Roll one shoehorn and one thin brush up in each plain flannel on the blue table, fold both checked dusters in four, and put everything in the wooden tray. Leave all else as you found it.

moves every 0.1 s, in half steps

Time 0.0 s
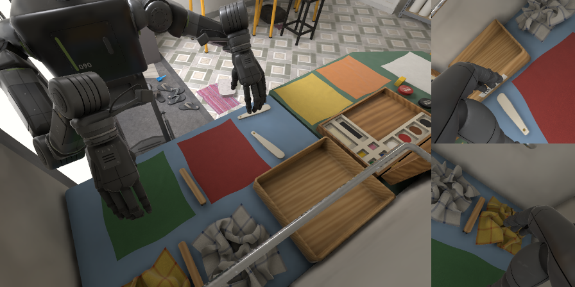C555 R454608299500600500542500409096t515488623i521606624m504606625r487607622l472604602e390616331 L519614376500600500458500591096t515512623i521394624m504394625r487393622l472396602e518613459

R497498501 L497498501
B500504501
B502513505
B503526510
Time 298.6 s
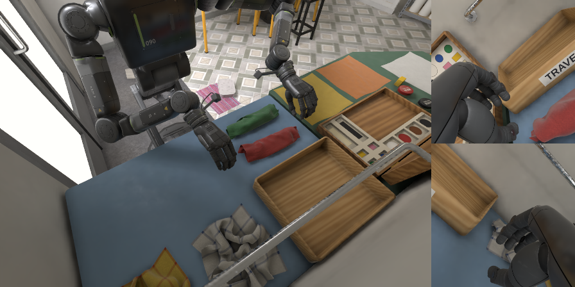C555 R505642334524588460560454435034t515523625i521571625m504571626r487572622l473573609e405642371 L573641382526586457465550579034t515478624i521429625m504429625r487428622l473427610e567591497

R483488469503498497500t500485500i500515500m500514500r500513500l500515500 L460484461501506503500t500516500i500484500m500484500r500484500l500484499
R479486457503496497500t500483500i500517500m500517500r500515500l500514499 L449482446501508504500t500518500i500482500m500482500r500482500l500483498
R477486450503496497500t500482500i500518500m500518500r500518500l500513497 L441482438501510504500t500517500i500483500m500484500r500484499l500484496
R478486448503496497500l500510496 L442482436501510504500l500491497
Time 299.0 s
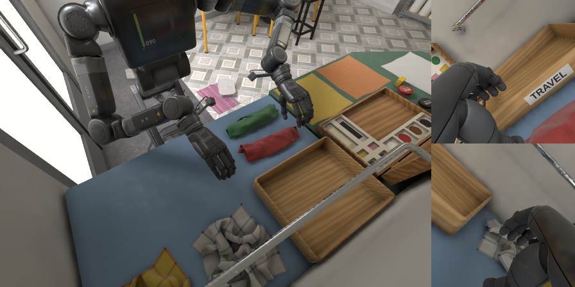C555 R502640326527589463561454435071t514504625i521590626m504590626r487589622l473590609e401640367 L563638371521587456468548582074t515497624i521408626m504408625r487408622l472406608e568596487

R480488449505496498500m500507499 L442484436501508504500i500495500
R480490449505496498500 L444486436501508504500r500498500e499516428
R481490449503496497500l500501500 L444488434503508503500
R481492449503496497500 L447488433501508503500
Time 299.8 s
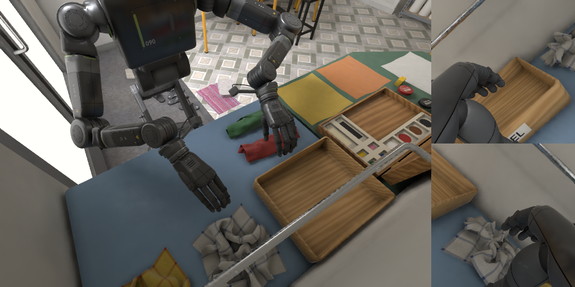C555 R495637305531590469564456437085t514497625i521597626m504597625r487597622l473597606e394632357 L541635343512590457476545586085t515503624i521403626m504404625r487403621l472402606e565603456

R490500448502496501500 L453502427502506501500e472506421
R491502446502496501500 L452504424502506501500e466504421
R493502447500496500500 L455502421502508501500
R492504444500494500500 L457506422502508501500
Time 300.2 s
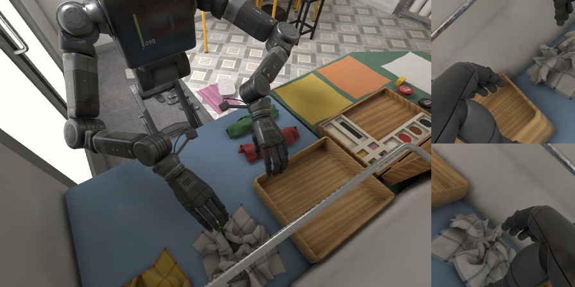C555 R494638293531590471566457438085t514497625i521597626m504597625r487597622l473597606e394627353 L532636326509590458480543588085t515503624i521403626m504404625r487403621l472402606e559603439

R494508445501494503500 L460508421502506501500
R495508446501496503500 L461510421502504501500
R499510449 L465510423500504500500
R500512451500498500500 L468512426500504500500
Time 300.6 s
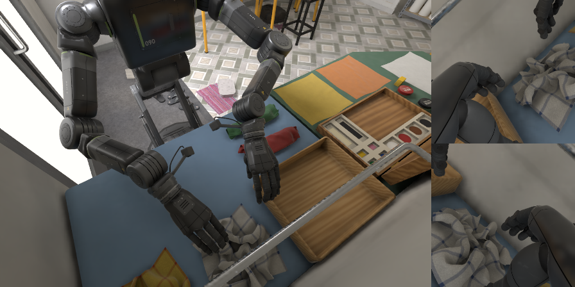C555 R493640283531591473568459440085t514497625i521597626m504597625r487597622l473597606e396621349 L525638311507591460483541590085t515503624i521403626m504404625r487403621l472402606e548603423

R502514456500498500500 L473514430
R503516461500498500500 L477518431500502500500e439488439
R505522466 L482526435
R505530472 L490534442
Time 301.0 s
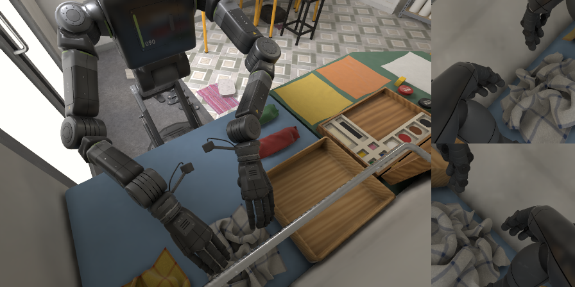C555 R494645272531591474569459440085t514497625i521597626m504597625r487597622l473597606e400618346 L519643294506592461485540590085t515503624i521403626m504404625r487403621l472402606e535601411

R507530479 L493538453
R505526487 L496534467
R504514493 L500522481
R501504498 L503508492
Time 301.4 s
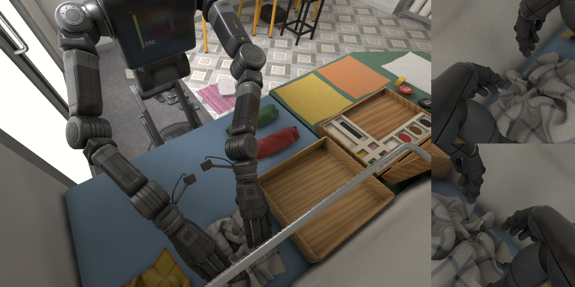C555 R495650268531591474569459441085t514497625i521597626m504597625r487597622l473597606e404617346 L518650285506592460485540590085t515503624i521403626m504404625r487403621l472402606e523602404

hold
hold
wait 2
R501498504
R504496506 L502498507
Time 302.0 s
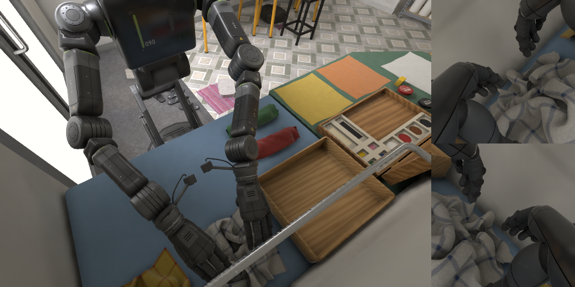C555 R495651268531591474569459441085t514497625i521597626m504597625r487597622l473597606e404617347 L518650285506591460485540590085t515503624i521403626m504404625r487403621l472402606e522602403

hold
hold
L501496504
hold
hold
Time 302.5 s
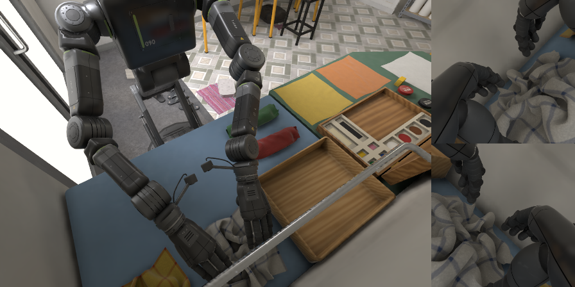C555 R496650268531591474569459441085t514497625i521597626m504597625r487597622l473597606e405618347 L519651285506591460485540590085t515503624i521403626m504404625r487403621l472402606e523602404

R501502504 L501500504
R501506504 L501506504
R501514504 L501514504
R501518504 L499518504
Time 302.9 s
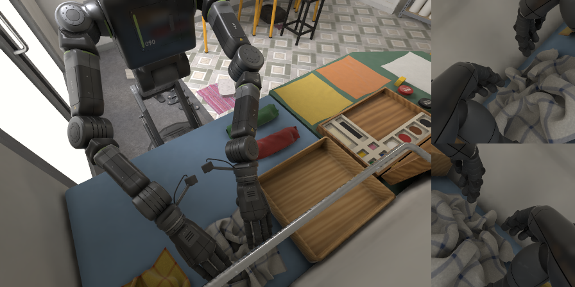C555 R496653269531591474569459441085t514497625i521597626m504597625r487597622l473597606e405618347 L519653286506591460485540590085t515503624i521403626m504404625r487403621l472402606e523603404

R501520504 L499520504
R501516504 L499518504
R501512504 L499512504
R501508504 L501508504
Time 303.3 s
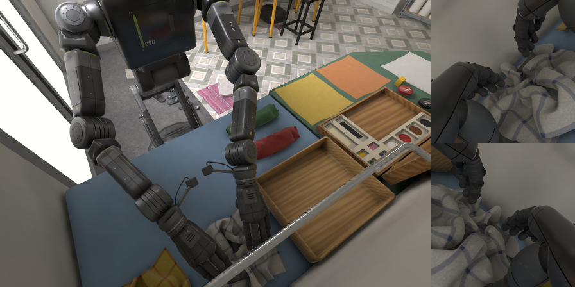C555 R496656269531591474569459441085t514497625i521597626m504597625r487597622l473597606e406619348 L519656286506591460485540590085t515503624i521403626m504404625r487403621l472402606e520604403

R499506504
Rt501500500
Rt502499499 L501504503t501501500
hold
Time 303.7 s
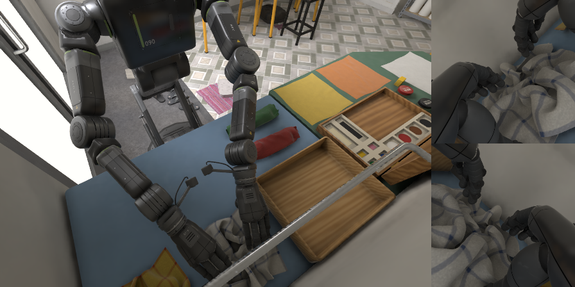C555 R496656269531591474569459441084t514498624i521597626m504597625r487597622l473597606e406619348 L518656286506592460485540590084t514502624i521403626m504404625r487403621l472402606e520604403

Rt502498499
R499504504 L501504504t502502500
R492504510t502498500 L497504514
R483504518 L493504525t502503500
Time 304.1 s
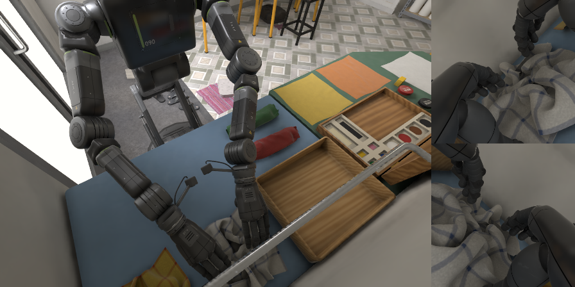C555 R495656270531591474569459441083t515499624i521597626m504597625r487597622l473597606e405620348 L518657287506592460485540590082t515500625i521403626m504404625r487403621l472402606e521605404

R474502527e458514505 L490504535
R468504531t501495500e452516509 L488504540t502505500
R467504533 L489504545t501506499
R467504533t500495500 L488504547t501506499e538518532
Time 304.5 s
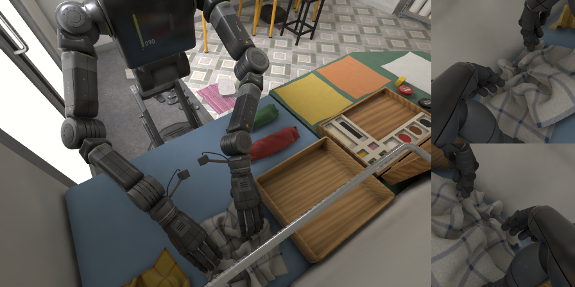C555 R490656275531591474569459441084t516499625i521597626m504597625r487597622l473597606e396623350 L515656294506591460485540590083t515501625i521403626m504404625r487403621l472402606e529609410

R470504532t500495499 L491504545t501506499
R470504532 L491504544t501506499
R469506534t500494499 L493504544
R469506534 L493504546
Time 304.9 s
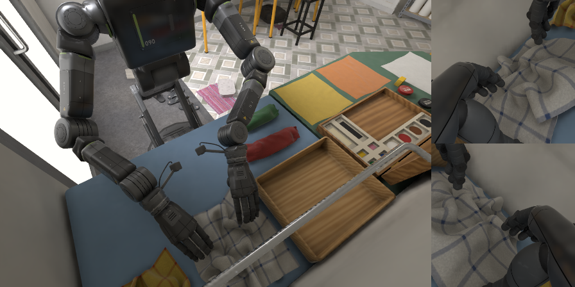C555 R483656282531591473569459441085t516498625i521597626m504597625r487597622l473597606e388626353 L513656303506591460485540590085t516504625i521403626m504404625r487403621l472402606e536612417

R469504534 L495506547t500505499
R469506534 L499506546
R469506534t500496498 L501506547
R469506534 L501506547t500504499
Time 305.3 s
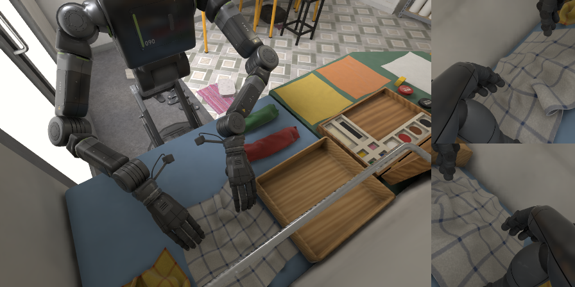C555 R477656288531591474569459441085t515497625i521597626m504597625r487597622l473597606e380628356 L512656312506591460485540590086t516504625i521403626m504404625r487403621l472402606e541615423

R471506536 L501506547e525508532
R472504537t500495499 L499506546t499503499
R474504538 L496506547
R475504536 L495506547
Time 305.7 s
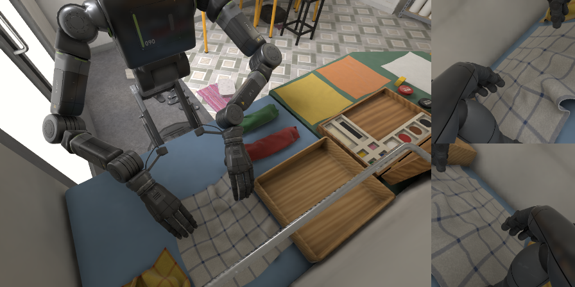C555 R472656294531591474569459441086t515496624i521597626m504597625r487597622l473597606e372630360 L512656320506591460485540590085t515503625i521403626m504404625r487403621l472402606e545616429

R474504538 L495504547t500504498
R474504538 L493504546
R476504538 L491504545
R476504538 L490504543
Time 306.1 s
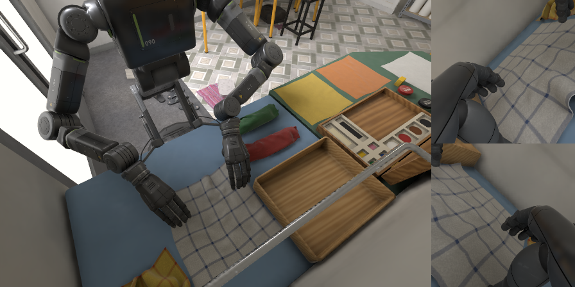C555 R467656301531591474569459441086t514496624i521597626m504597625r487597622l473597606e366631364 L510656328506591460485540590085t515504623i521403626m504404625r487403621l472402606e548619436

R478504535t501497500 L490504541t500504500e511506525
R481506530 L492504535e510504520
R485506525 L494504530t500503500e507504517
R490506518 L495504521e504506512
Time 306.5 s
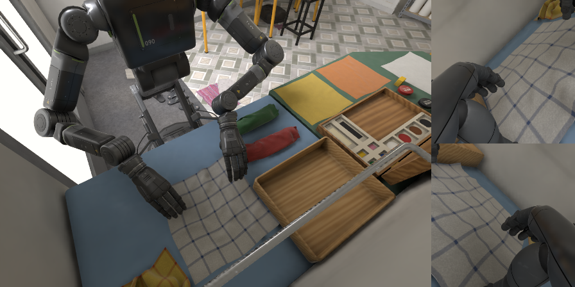C555 R463656307531591474569459441085t514497625i521597626m504597625r487597622l473597606e361631368 L508656335506591460485540590086t514504624i521403626m504404625r487403621l472402606e550620440

R494504511 Le502504507
Rt502496499 Lt501503500
Rt502495499 L501504503t501503500
hold
Lt502503500
R495504502 L502504507
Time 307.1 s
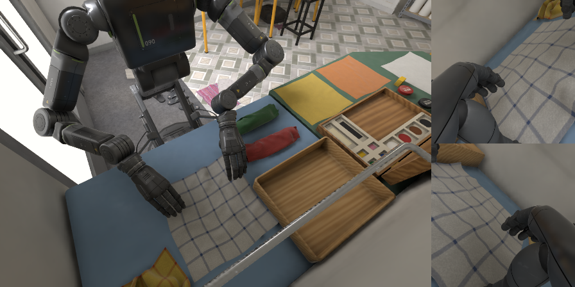C555 R462656308531591474569459441085t515497624i521597626m504597625r487597622l473597606e360631368 L508656336506592460485540590085t514503624i521403626m504404625r487403621l472402606e550620440

R490504505 L500502513
R490504505 L500502513t501503499
hold
R497504501
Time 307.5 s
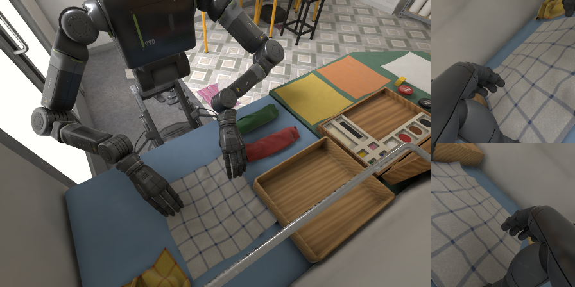C555 R461656309531591474569459441086t516496624i521597626m504597625r487597622l473597606e358631369 L508656338506592460485540590086t516504624i521403626m504404625r487403621l472402606e550620441

Rt499497499
hold
B498500500
Rt498497500 Lt499502500 B489500500
B474500500
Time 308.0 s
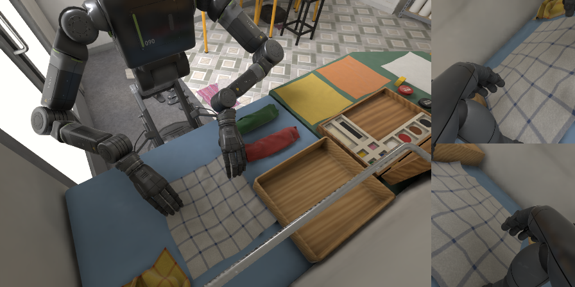C555 R460656310531591474569460440083t515499625i521597626m504597625r487597622l473597606e357631370 L507656339506592460485540590083t515501625i521403626m504404625r487403621l472402606e550620443

L497502509 B459500500
B449500500
R495502509t501493498 Lt501505499 B445500500
B448500500
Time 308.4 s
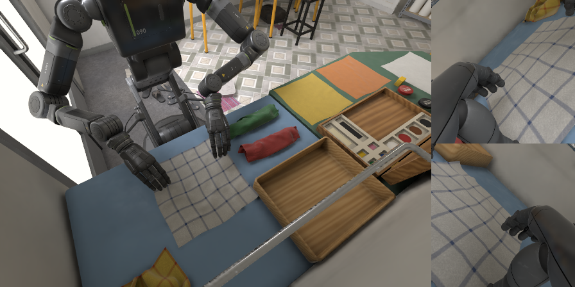C555 R447656331531591474569459441087t514495624i521597626m504597625r487597622l473597606e346631388 L494656360507591460485540590086t514504624i521403626m504404625r487403621l472402606e539620461

B457500500
Lt501502500 B471500500
Rt501499500 L504504493500500500500t501501500 B487500500
Rt501501500 Lt501500500
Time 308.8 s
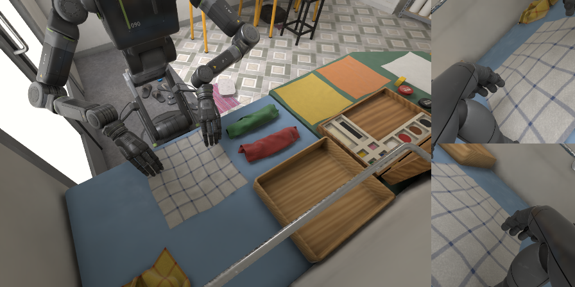C555 R441656341531591473569459441089t514493623i521597626m504597625r487597622l473597606e340631400 L488656370507591460485541590087t515506624i521403626m504404625r487403621l472402606e531620473

Lt501499500
Rt501503501
Lt500497500
Rt500503501
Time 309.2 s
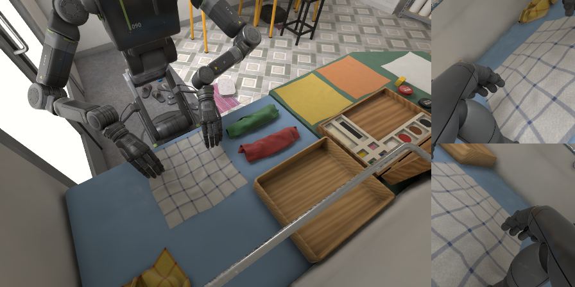C555 R442656339531592474569460440088t515495624i521597626m504597625r487597622l473597606e340630399 L489656368506592461485540590087t515505624i521403626m504404625r487403621l472402606e532620472

Rt500503501 Lt500498500
Lt500498500
hold
Lt500499501
hold
R499498502500500500500 L499500502500500500500
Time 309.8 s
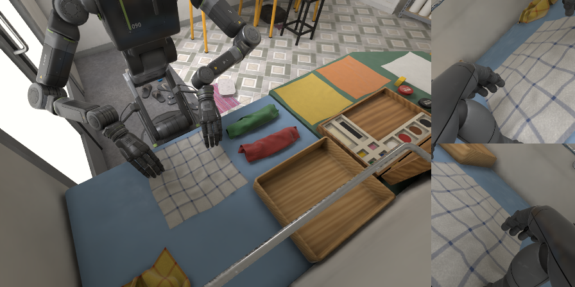C555 R442656339531591474569460440085t515497625i521597626m504597625r487597622l473597606e340630399 L489656368507592460485540590084t515502625i521403626m504404625r487403621l472402606e532620472

R497498508 L497500508
R493500514t500500499 L493500514
R488500521 L490500522t501502500
R488500523t500498499 L489500526t501503499
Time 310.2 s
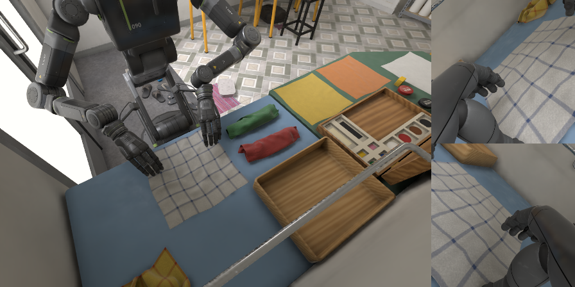C555 R441656342531592474569460440083t515499624i521597626m504597625r487597622l473597606e338630401 L488656371507592461485540590083t515501625i521403626m504404625r487403621l472402606e532621473

R487500525 L488502528
R488500523t500497500 L487502525
R488500521 L488502523t500504499
R490502518t500497500 L491502520
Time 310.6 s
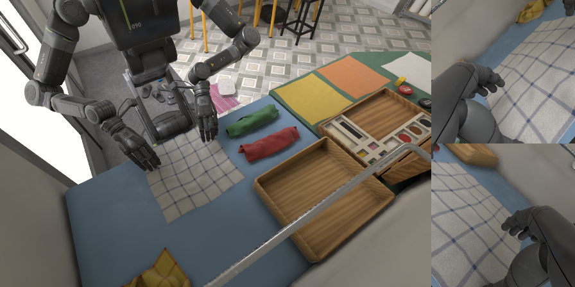C555 R438656346531591474569460440084t515498624i521597626m504597625r487597622l473597606e334630404 L485656375507592460485540590083t515501624i521403626m504404625r487403621l472402606e532622476

R493502514 L494502517
R494502511t501496500 L496502511t500504499
R498502506
hold
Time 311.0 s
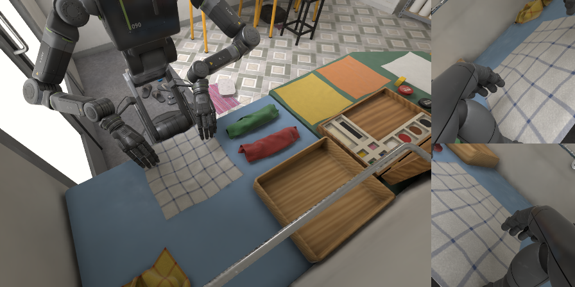C555 R437656348531591474569460440084t515498625i521597626m504597625r487597622l473597606e333630405 L484656377507592460485540590084t515503624i521403626m504404625r487403621l472402606e532623477

Rt501495499 Lt501504500
hold
hold
Re494490492
Rt501495498e488474481
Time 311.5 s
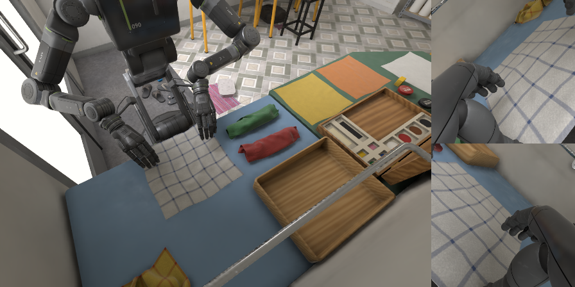C555 R437656348531592474570460440085t515497625i521597626m504597625r487597622l473597606e332629404 L484656377507592461485540590085t515503625i521403626m504404625r487403621l472402606e532623477

Re484464473
Re486462472
R499496502t500504500i500495500m500494500r500495500l500496502e488470479 L500498506t500496500i500505500m500506500r500506500l500502501
R498486506t500511501i500489500m500488500r500489500l500491503e489478488 L499488508t500490500i500511500m500511500r500512500l500507503
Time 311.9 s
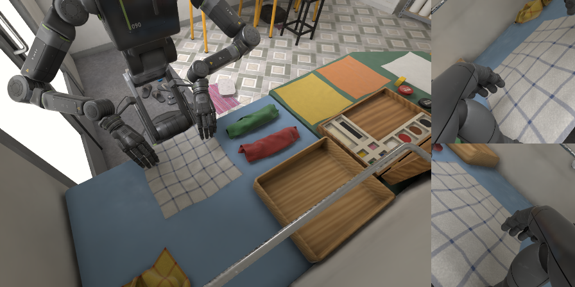C555 R436656348531592474570460440085t515496624i521596626m504596625r487596622l473597606e330622399 L484656378507592461485540591084t515503625i521404626m504404625r487404621l472403606e532623477

R494482511498500499500t500515501i500489500m500488500r500488500l500490503e488488498 L497482514498500499500t500489500i500511500m500512500r500512500l500508503
R488484515496502499500t500513500i500489500m500489500r500489500l500490502e486494510 L495482520496502501500t500490500i500511500m500510500r500511500l500510502
R486492523496508494500t500503500i500499500m500499500r500495500l500496500e482508528 L494492530492508499500t500497500i500504500m500505500r500505500
R481496530491514490500t500507500i500497500m500498500r500495500l500495500 L493498538487514500500t500497500i500504500m500503500r500503500l500505500
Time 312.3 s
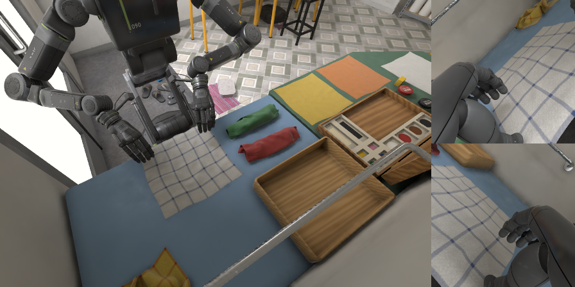C555 R434654352532590471566456439059t515510624i521584626m504584625r487582622l473584609e327621401 L483654382505590457489543589059t515491625i521417626m504418625r487418621l472415609e533622480

R477500536487520489500t500502500i500498500m500498500r500499500l500499500 L493502544483518500500t500497500e520500558
R474500538484524486500t500503500m500498500 L493500546479522499500m500501500e522498567
R475502536482526485500m500498500 L493502546477526499500t500499500m500501500e518498570
R479504531482526485500t500499500i500499500 L492504542477526500500t500495500i500504500m500502500
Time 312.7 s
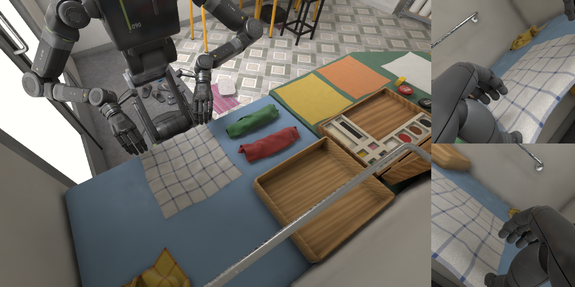C555 R429654358535584457552445435054t515513624i521582626m504582625r487581622l473584609e324631418 L481654390499584445501555584055t515489625i521419626m504419625r487418621l472416609e537622493

R483506526483526488500 L495506534478524503500t500499500i500501500m500501500
R487510519482524490500 L496510524480522504500t500495500i500503500m500502500
R489516513482522492500 L498516518482522504500t500501500i500498500m500499500
R492526512484520492500 L499524515482522504500
